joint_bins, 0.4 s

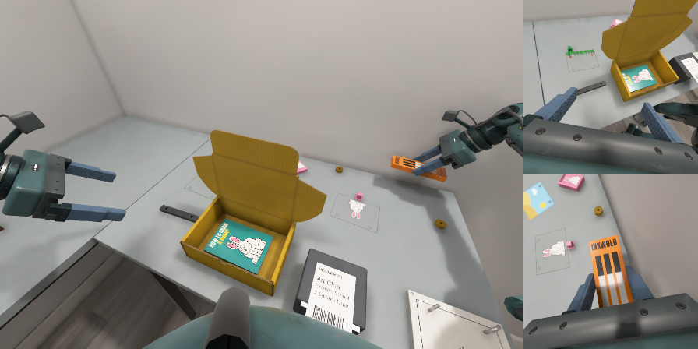R joints 62 64 -47 47 -79 85 -76, 529 -541 106, 33 43 -84, 81 -59 1, 51. L joints 20 61 2 124 -84 83 -21, 407 242 210, 34 -61 -71, -87 -49 -1, 110. Torso joints 402. Base. Head -7 41. Camera 113 -10 488, 75 -9 -66, -12 -99 0

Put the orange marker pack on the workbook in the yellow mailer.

128 128 128 129 128 128 129 110 127 128 128 128 128 128 128 255 128 131 146 114 128 128
